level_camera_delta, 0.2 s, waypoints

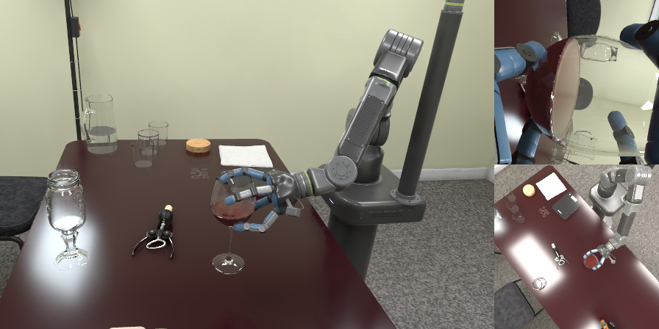R 5 488 852, -94 31 -16, -34 -67 66, 99, tips 0 -49 146, 63 -4 146, -2 66 147, -50 -3 146. Camera 695, 3 41 91, 100 -7 0

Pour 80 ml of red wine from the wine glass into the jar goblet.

R444497490500503500486t500514497i461504494m503464497r535503490
